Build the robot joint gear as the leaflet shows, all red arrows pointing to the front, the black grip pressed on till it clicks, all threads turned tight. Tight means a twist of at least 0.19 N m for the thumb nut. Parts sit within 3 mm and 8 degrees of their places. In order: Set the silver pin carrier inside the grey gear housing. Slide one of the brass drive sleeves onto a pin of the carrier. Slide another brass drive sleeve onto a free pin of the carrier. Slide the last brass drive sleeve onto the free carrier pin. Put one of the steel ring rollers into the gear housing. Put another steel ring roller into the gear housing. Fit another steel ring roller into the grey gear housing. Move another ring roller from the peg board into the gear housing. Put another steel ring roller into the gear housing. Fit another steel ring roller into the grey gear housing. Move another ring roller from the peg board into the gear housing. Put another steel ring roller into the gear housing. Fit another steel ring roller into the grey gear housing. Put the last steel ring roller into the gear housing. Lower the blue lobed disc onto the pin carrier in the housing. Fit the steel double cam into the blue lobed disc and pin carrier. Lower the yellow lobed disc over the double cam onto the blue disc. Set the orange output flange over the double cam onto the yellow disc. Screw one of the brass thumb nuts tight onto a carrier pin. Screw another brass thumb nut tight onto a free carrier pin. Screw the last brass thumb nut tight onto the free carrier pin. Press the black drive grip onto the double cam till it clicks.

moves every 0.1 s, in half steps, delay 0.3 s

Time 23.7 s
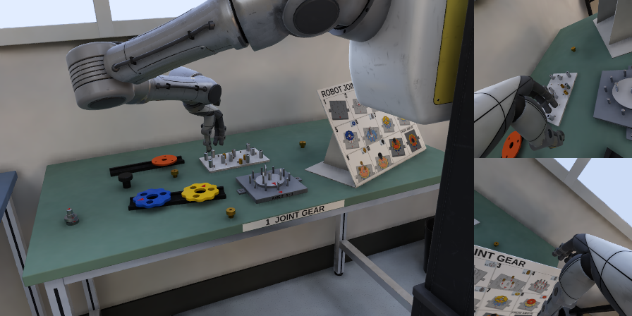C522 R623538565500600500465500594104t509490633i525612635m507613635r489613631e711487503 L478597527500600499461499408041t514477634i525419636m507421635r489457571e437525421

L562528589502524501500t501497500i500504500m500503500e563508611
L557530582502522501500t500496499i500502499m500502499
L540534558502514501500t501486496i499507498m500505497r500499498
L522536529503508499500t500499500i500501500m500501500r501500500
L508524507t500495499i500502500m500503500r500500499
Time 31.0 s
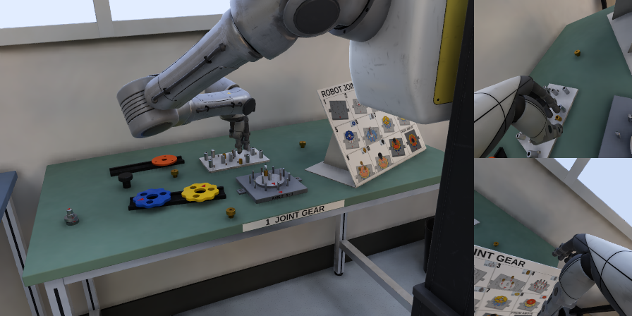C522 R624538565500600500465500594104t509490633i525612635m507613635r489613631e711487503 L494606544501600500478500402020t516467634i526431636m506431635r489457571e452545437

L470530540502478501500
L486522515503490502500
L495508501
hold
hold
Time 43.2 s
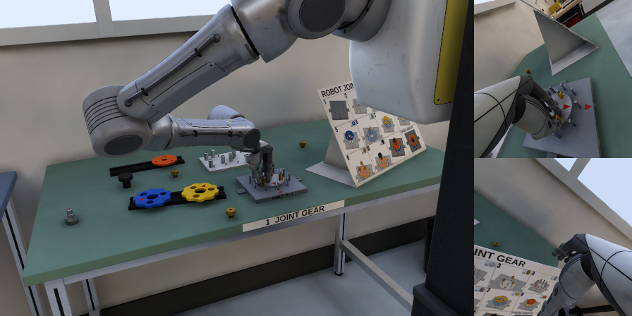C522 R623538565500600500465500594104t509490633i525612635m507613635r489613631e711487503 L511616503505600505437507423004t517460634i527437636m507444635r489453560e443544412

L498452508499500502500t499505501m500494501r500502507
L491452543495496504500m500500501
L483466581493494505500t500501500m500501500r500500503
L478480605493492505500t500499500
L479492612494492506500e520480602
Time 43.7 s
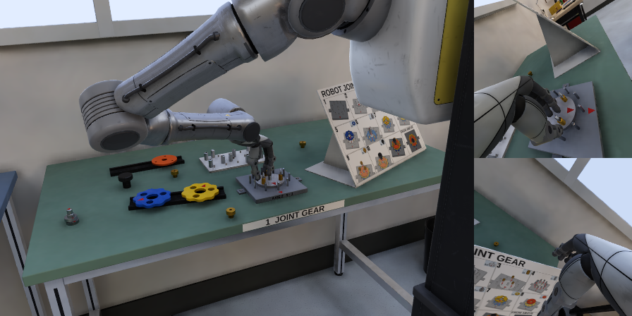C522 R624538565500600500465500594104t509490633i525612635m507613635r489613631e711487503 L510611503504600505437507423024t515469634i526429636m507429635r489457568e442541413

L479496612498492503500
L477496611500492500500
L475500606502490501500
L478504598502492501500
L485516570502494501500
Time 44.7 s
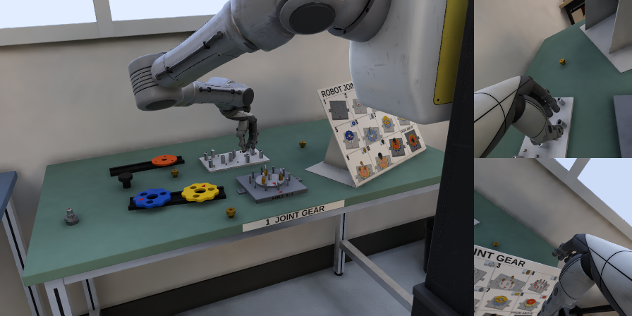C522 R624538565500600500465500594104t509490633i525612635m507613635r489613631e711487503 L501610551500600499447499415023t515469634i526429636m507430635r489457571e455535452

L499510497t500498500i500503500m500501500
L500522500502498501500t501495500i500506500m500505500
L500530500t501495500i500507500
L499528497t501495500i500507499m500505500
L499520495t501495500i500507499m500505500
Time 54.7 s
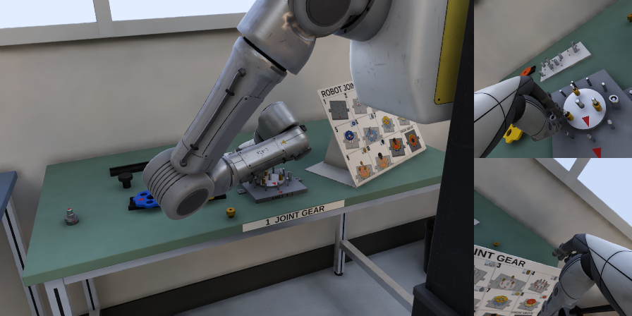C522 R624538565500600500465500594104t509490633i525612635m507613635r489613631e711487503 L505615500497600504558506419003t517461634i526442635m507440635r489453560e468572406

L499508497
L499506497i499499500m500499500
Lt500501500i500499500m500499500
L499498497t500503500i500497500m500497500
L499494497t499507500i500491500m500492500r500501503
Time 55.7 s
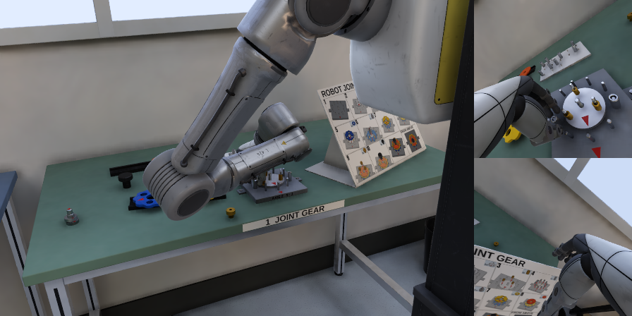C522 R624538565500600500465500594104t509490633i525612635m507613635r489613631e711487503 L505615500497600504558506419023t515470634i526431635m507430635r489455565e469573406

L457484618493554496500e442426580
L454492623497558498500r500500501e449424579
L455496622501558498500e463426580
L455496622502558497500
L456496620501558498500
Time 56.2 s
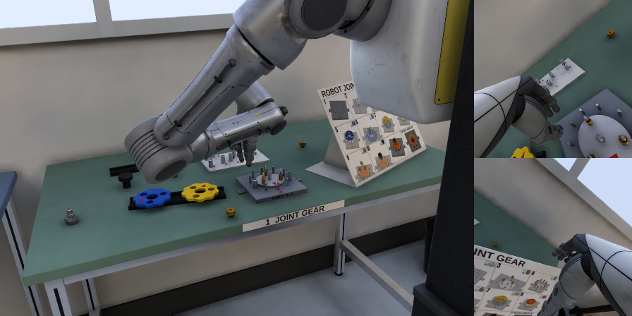C522 R624538565500600500465500594104t509490633i525612635m507613635r489613631e711487503 L499607520499600499529500404023t515469634i526430635m507429635r489457571e458561420

L457500614503554499500
L468512588504540498500
L478524554504526498500
L489520523
hold
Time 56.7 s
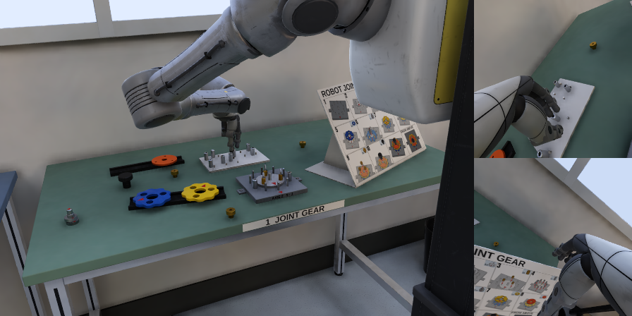C522 R624538565500600500465500594104t509490633i525612635m507613635r489613631e711486503 L488607551499600498479498402023t515469634i526430635m507429635r489457571e453542443

L498498496502500501500
hold
L499502497i500502500m500502500
L499512497t501497500i500505500m500505500
L499522497502500501500m500505500
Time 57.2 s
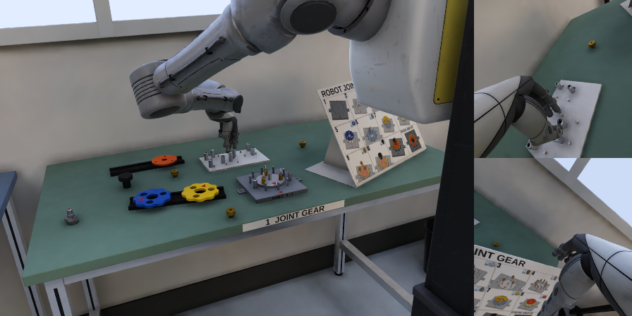C522 R624538564500600500465500594104t509490633i525612635m507613635r489613631e711486503 L487611556500600500471500404023t515469634i526430635m507429635r489457571e455539450

L498528499t500497501i500505500m500505500
L501528498t500497501i500505500m500505500
L499518497t501497500i500505500m500505500
L499510497t501494500i500505500m500505500
L499504497t501495500i500505500m500505500
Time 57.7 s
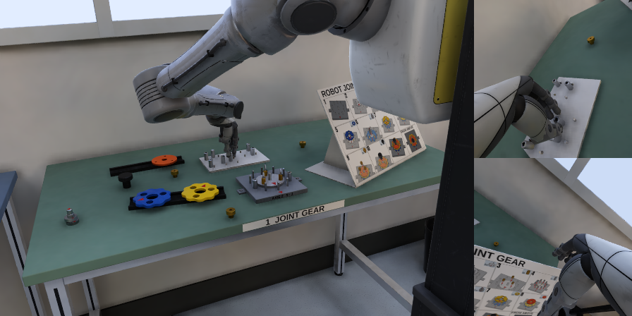C522 R624538565500600500465500594104t509490633i525612635m507613635r489613631e711486503 L486616557500600500471500404014t516466634i526435635m507436635r489457571e457541450

Lt500499500i499501500m500501500
Lt500494497i499503498m500502498r500500499
L499494497t501488496i498505498m499505497r500500497
L499468497t501485495i498507497m499506497
L503442490t501486495r500500497
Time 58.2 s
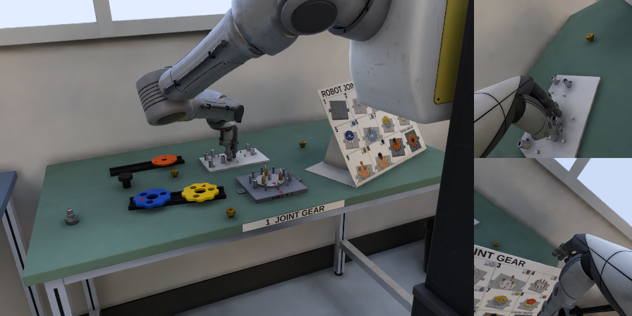C522 R624538565500600500465500594104t509490633i525612635m507613635r489613631e711486503 L486618557499600500471500404007t516464635i526440636m507440636r489457571e458542450

L525434461500508500500t501487496i498508497m500507497r500500497
L550442430500516500500t501487496r500500497e460474461
L566464406498520499500t500488496r500500497
L573488394499522497500t500487496m500506497r500499497
L575500391502524497500t500487496i499508497r500499497
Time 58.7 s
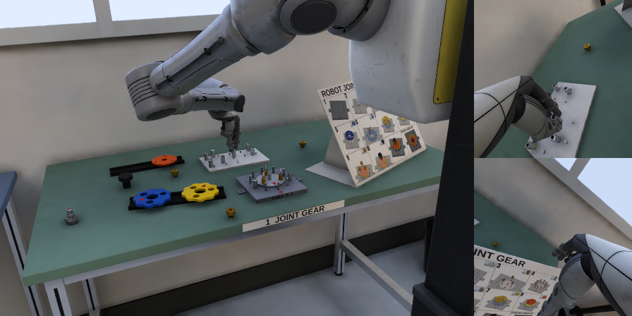C522 R624538565500600500465500594104t509490633i525612635m507613635r489613631e711486503 L492606550499600501466500406004t517461634i525440635m507441635r489457566e451538445

L572506396505522496500t500487496r500499497
L552520422506518494500t500487495r500499498
L534532450505512496500t500487495
L516524477t500487495r500498499
Lt500487496
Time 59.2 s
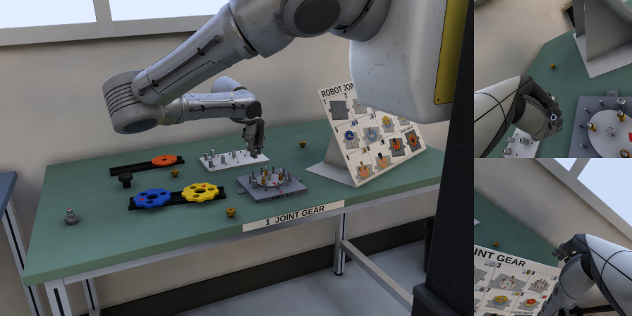C522 R624538565500600500465500594104t509490633i525612635m507613635r489613631e711486503 L508605526501600504450504413004t517461634i526440635m507441635r489455562e446540431

Lt500487496
Lt500487496
L499500497t500487496
L498506496499500497500t500487496
L499516497t500487496
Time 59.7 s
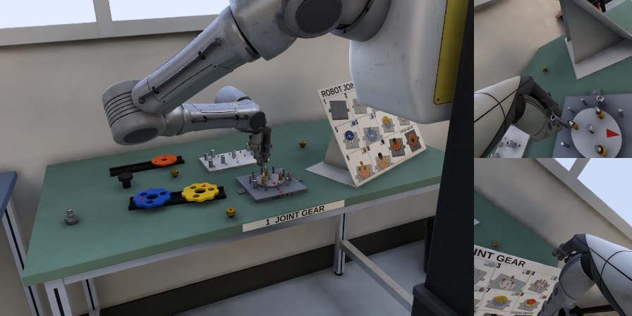C522 R624538565500600500465500594104t509490633i525612635m507613635r489613631e711487503 L511609522502600505447505415004t517461634i526440635m507441635r489453560e447544427

L499524497t500487496
L499528497t500487496
L499518497t500487496
Lt500487496
Lt500487496
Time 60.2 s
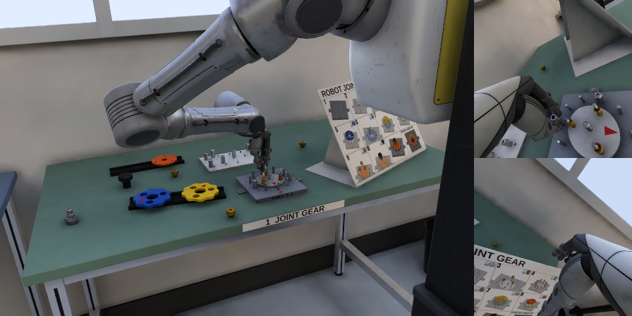C522 R624538565500600500465500594104t509490633i525612635m507613635r489613631e711487503 L511614522503600505447506415004t517461634i526440635m507441635r489453560e448546427

Lt500487496
L499500497t500490497i498506498m499505498
L499502497t500497499i499502499m500502499
L499506497t500501500i500499500m500499500
L499506497
L499506497t500501500i500499500m500499500
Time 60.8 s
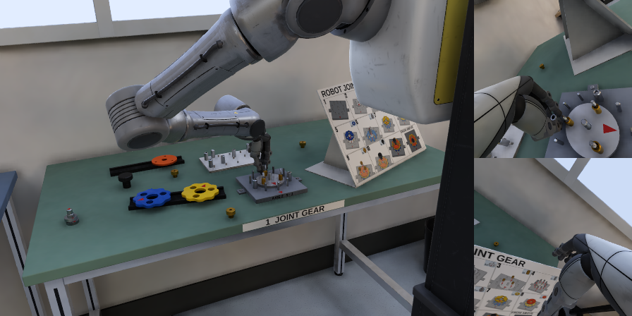C522 R624538565500600500465500594104t509490633i525612635m507613635r489613631e711486503 L511615522503600505447506415004t517461634i526440635m507441635r489453560e449547426

Lm500499500
L499498497t500503500i500497500m500497500
L499494497t499506500i500492500m500490500r500501503
L499490497t499506500i500491499m500489499r500501505
L500472500i500494500m500494500r500501506
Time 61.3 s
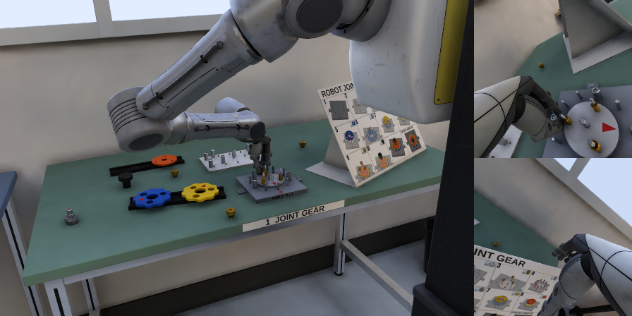C522 R624538565500600500465500594104t509490633i525612635m507613635r489613631e711486503 L511616522503600505447506415008t516463634i526438636m507439635r489453560e449548426

L496454507t500501500i500498500r500501506
L481452537496500502500r500501505
L464462569493500505500i499501500m500501500r500502504
L455478594
L451490601496500502500e516452588
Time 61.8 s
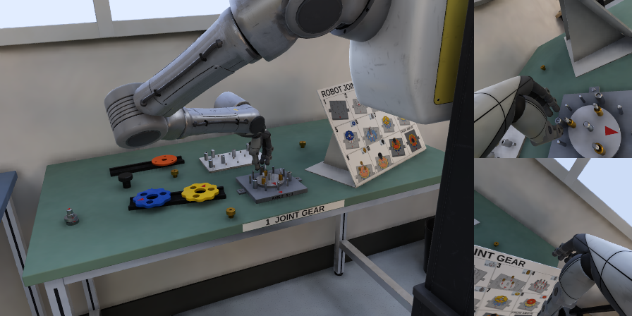C522 R624538565500600500465500594104t509490633i525612635m507613635r489613631e711486503 L511611523503600505447506415024t515469634i526429635m507429635r489455567e448545427

L447496599498500503500
L448496597
L450498594
L453504588
L466516563
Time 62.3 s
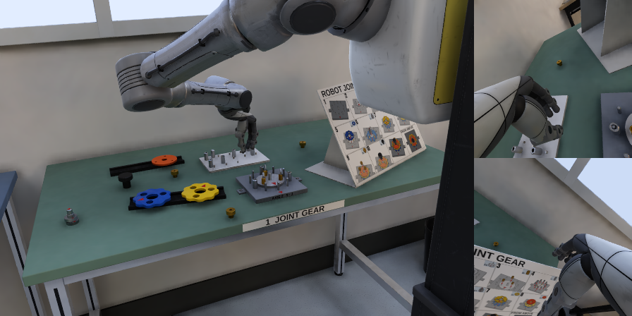C522 R623538565500600500465500594104t509490633i525612635m507613635r489613631e711487503 L499607546500600500447500415023t515469634i525430635m507430635r489457571e450532447

L480526535
L490520510
hold
hold
hold
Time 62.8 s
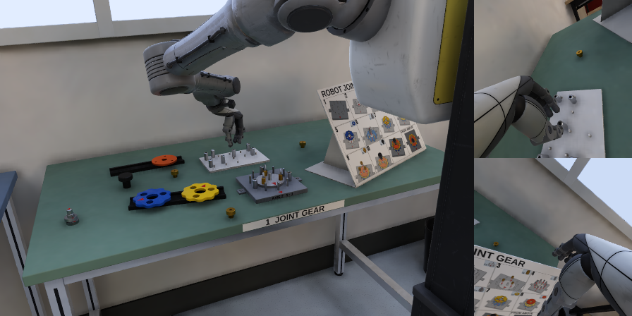C522 R624538565500600500465500594104t509490633i525612635m507613635r489613631e711486503 L490610566500600500447500415023t515469634i525430635m507430635r489457571e461530463

L502512497t500499500i500501500m500502500
L501524498t501496500i500504500m500505500
L499530497i500505500
L499526497t501496500i500505500m500505500
L500518496t501496500i500505500m500505500
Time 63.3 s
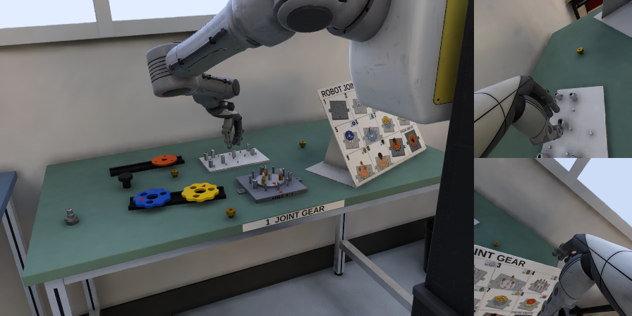C522 R624538565500600500465500594104t509490633i525612635m507613635r489613631e711486503 L489611566500600500447500415022t515469634i525430635m507430635r489457571e462531464

L500508496i500505500m500505500
L499504497t501497500i500505500m500505500
L499502497t500501500i500505500m499500500
Lt500498499i500501499m500501499
L500492496t501492498i499502499m500503499r500500499
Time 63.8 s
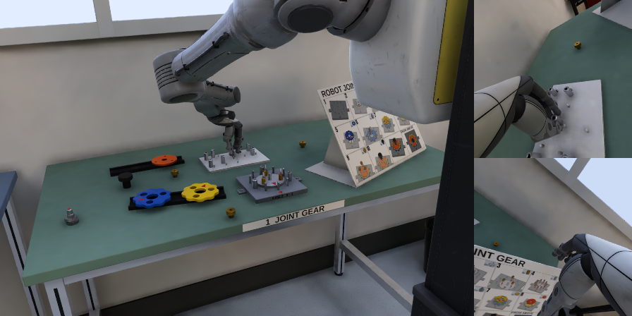C522 R624538565500600500465500594104t509490633i525612635m507613635r489613631e711486503 L489618566500600500447500415009t516463634i525438636m507438635r489457571e465535464

L500470496t501488497i499503498m500505498r500500497
L503444490500502500500t501492498
L518432464500508500500t500492498i499505498r500500497e457460478
L537436436501518498500t500492497r500500497
L551460409498526499500t501490497i499506498m499505497r500500497
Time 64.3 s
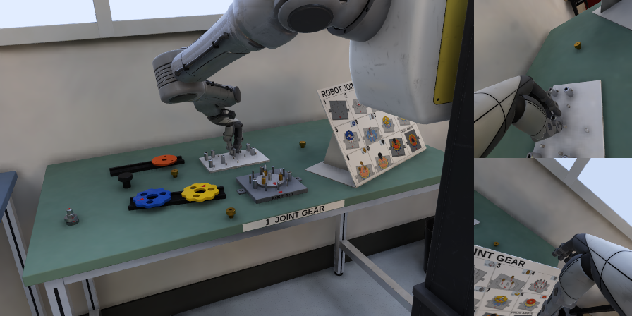C522 R624538565500600500465500594104t509490633i525612635m507613635r489613631e711486503 L489616566500600500447500415006t517462634i525439635m507440635r489457570e464534464

L559482395498530499500t501488496m499506497r500500497
L564496389498530499500t501488496i499507498r500499497
L566498390499530497500t501488496i498508497r500499497
L566498390499532497500t500489496
L566498390498532499500t500489497i498509497r500499498e480494467
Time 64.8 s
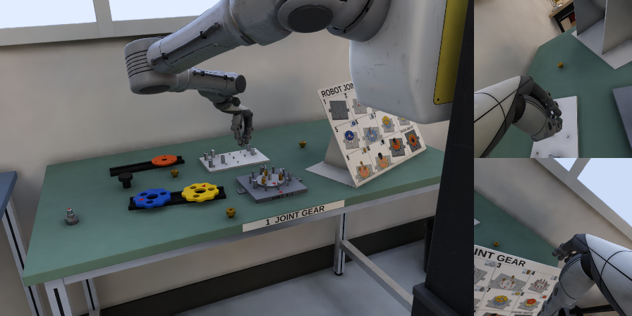C522 R624538564500600500465500594104t509490633i525612635m507613635r489613631e712486503 L499604549499600501434500425004t517461634i526439635m506441634r489457565e451527453

L567498389498532499500t500489496
L564498389498532499500t500488496r500499499
L563502391499530495500t500488496r499498499
L558510400501528491500t500488496m500503499
L539526428502520492500t500489496
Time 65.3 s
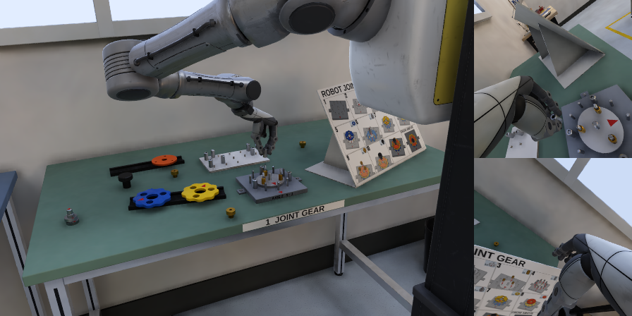C522 R624538565500600500465500594104t509490633i525612635m507613635r489613631e711487503 L516603521499600501416500446003t517460634i526440636m506442634r489455561e444527441

L520540461501512494500t500489497
L509530484t500491497i498508497
Lt499493498i498507497m501502499
Lt500493498
Lt500492498
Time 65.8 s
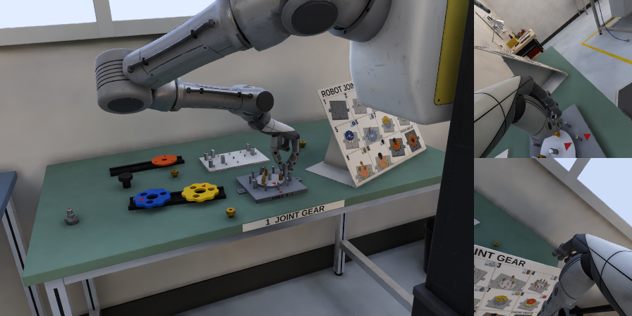C522 R624538564500600500465500594104t509490633i525612635m507613635r489613631e711487503 L528608501504600503407505464003t517460633i526440636m506442634r488453560e443531434

Lt500492498i498506498
L499506497498500499500t500491497
L498516499t500491497
L498524499t500491497
L501528498t500491497i498507497
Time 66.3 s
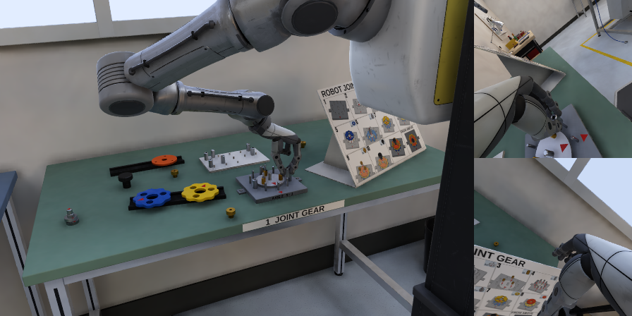C522 R624538565500600500465500594104t509490633i525612635m507613635r489613631e711487503 L528609501505600502407505465004t517461634i526440635m507442634r488453560e443532434

L499518497t500491497i498508497
Lt500490497
Lt500490497
Lt500490497
L499500497t500492498i499506498
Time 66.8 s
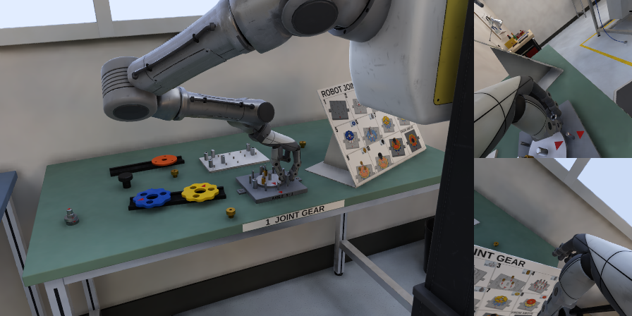C522 R624538565500600500465500594104t509490633i525612635m507613635r489613631e711487503 L528615501505600501407506465004t517461634i525439635m507442634r488453560e444535434

L499504497t500497499i500502499m500501499
L502506497t500501500i500499500m500499500
L500506496
L499506497t500501500i499499500m500499500
Lt500501500i500499500m500499500
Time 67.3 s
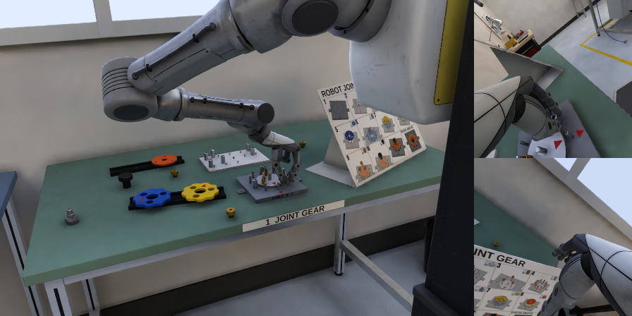C522 R624538565500600500465500594104t509490633i525612635m507613635r489613631e711487503 L528615501505600501407505465005t517461634i526439635m507441634r488453560e444535434

L501498498t500503500i500497500m500497500
L499494497t499506500i500492500m500490501r500501503
L499488497t499506500m500489500r501503507
L498466499t499504500i500496500m500493500r501503507
L492444507501500503500t500501500m500498500r500502507
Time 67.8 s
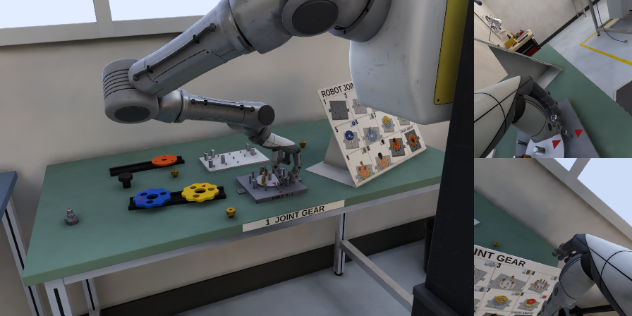C522 R624538565500600500465500594104t509490633i525612635m507613635r489613631e711487503 L528616501505600501407505465011t516464634i526436636m507438635r488453560e445536434

L467444534499496506500
L440458564498490508500r500500503
L420480586497486505500
L412494592498486503500
L410500591499486502500
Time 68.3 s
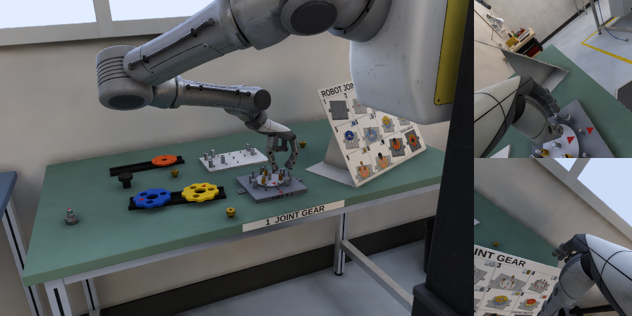C522 R624538564500600500465500594104t509490633i525612635m507613635r489613631e711487503 L523606506502600501407503463023t515469634i526430636m507429635r489457570e443529436

L410500591502486501500
L413502590502486501500e522496545
L413502590501486503500
L413502590501486503500
L416506585502488501500
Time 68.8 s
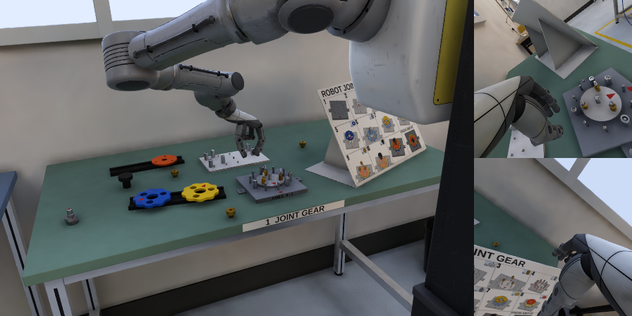C522 R623538565500600500465500594104t509490633i525612635m507613635r489613631e711487503 L501606530501600500413501451023t515469634i526430636m507429635r489456571e444523445

L438520563502490501500
L463530536
L483522513501496503500
hold
hold
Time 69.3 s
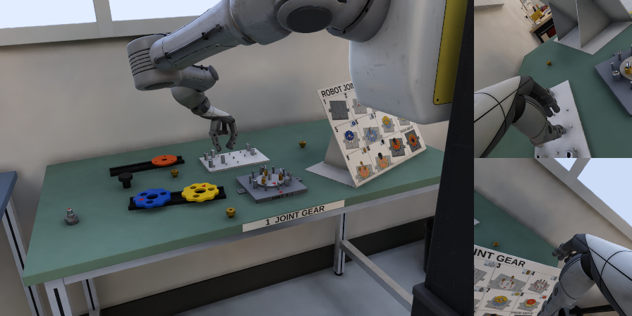C522 R623538565500600500465500594104t509490633i525612635m507613635r489613631e711486503 L481609552501600500418501442023t515469634i526430636m507429635r489456571e453526457

hold
L499512497t500499500i500502500m500501500
L499524497t501496500i500506500m500504500
L500530496m500504500
L499526497t501496500i500506500m500504500
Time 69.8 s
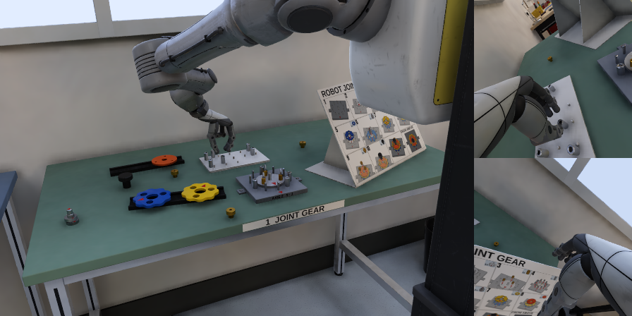C522 R624538564500600500465500594104t509490633i525612635m507613635r489613631e712486503 L480611553500600500419500441023t515469634i526430636m507429635r489456571e456527459

L499518497502502501500t501497500i500506500m500504500
L500510496t501497500i500506499m500504500
L500504496t501497500i500506499m500505500
Lt501496500i500506500m500505500
Lt500499500i499500500m499500500
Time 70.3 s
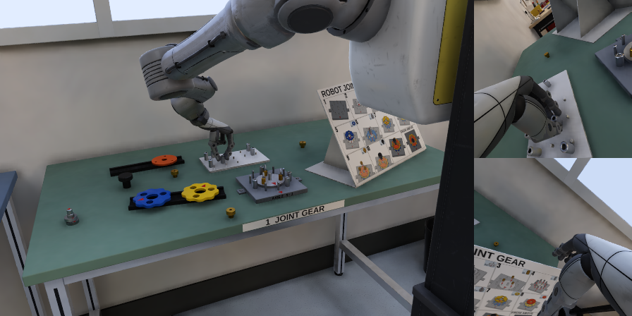C522 R624538565500600500465500594104t509490633i525612635m507613635r489613631e711486503 L480618553500600500418500442010t516464634i526439636m507435635r489456571e459532460

L499492497t500494498i499501499m500501499r500500499e504492509
L500468496t501489496i498503498m500504497r500500497
L503442490500502500500t501487496i499505498m500506497
L520432461500510500500t501489496i499506497r500500497
L538438430500522500500t500489496i499507497m499507497r500500497
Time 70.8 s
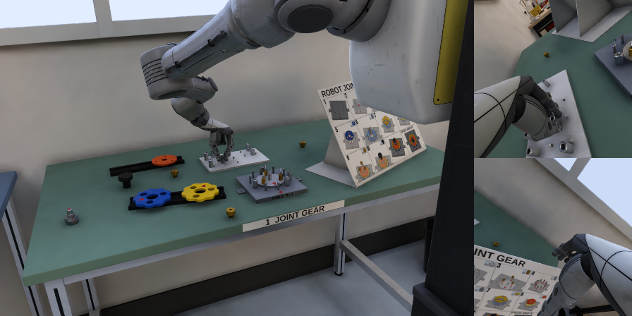C522 R624538565500600500465500594104t509490633i525612635m507613635r489613631e711486503 L480617553500600500418500442005t517461634i526442635m507437635r489456570e459531461

L552462403498530499500t500489497r500500497e456472449
L560482389499534497500t500489497m500508497r500499497e464484451
L563494384499536497500t500489496i498505498r500499497e470490452
L564496387498538499500t500488496m500507497r500499497e476492458
L564498387498538499500t500488496r500499497e480492463
